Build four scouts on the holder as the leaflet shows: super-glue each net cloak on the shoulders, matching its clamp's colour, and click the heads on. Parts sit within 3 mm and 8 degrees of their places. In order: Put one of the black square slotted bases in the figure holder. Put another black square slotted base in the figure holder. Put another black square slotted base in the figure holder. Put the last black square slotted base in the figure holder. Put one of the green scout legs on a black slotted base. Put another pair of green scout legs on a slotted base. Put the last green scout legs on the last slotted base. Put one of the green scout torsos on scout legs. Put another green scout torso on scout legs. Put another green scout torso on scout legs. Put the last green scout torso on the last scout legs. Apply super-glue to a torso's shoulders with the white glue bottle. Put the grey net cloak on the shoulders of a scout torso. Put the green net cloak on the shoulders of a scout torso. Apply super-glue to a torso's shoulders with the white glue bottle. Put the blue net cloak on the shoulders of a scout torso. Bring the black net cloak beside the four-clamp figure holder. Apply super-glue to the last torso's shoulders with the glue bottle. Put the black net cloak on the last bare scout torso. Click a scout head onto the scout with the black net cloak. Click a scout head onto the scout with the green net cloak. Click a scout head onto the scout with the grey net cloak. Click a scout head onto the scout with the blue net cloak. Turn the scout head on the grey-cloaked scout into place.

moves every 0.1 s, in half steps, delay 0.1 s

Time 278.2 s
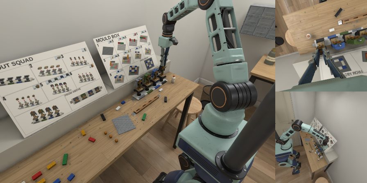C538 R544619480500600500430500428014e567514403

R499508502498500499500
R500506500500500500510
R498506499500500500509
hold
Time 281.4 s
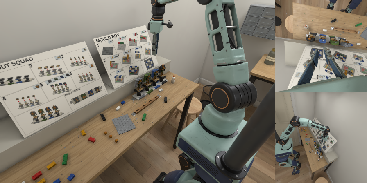C538 R524596471501600499472500404023e561508394

R399540427500420500500e459496474
R397544416502416501500e460496470
R399544403500410503500e461496465
R403546391499404502500e459496461
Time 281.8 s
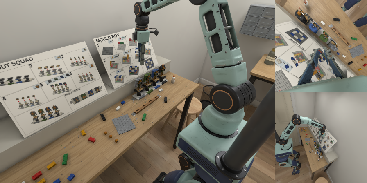C538 R502605454501600500533499406023e552508389

R409548383499402502500e460494460
R414548375499398502500e462494457
R424548367499396502500e465494452
R437546363499396502500e469496449
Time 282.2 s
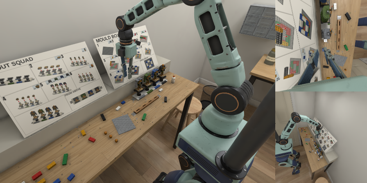C538 R482616428501600500589499454023e543507380

R447546359499396502500e473494447
R461544360499400502500e477494450
R473542364499402502500e481496450
R484540372499406502500e485496451
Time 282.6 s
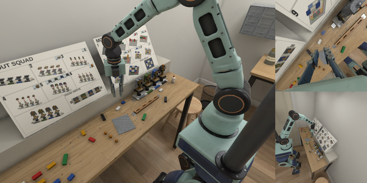C538 R471626398501600500596499529023e537506369

R494538376499410502500e489496453
R501532386499418502500e491496457
R508528398497422500500e494496459
R513526404497428500500e496498463
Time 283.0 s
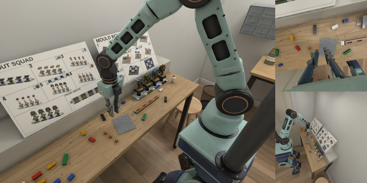C538 R470633372500600501557499582023e534505358

R514524420499438502500e497498469
R516520431500444500500e498498472
R517516444498454499500e499498477
R515512457498464499500e500500483
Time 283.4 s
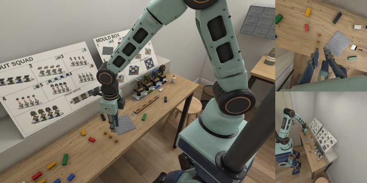C538 R473638355500600501515499599023e533504350

R510510468499474502500e502500487
R507506480500484500500
R503502492
hold
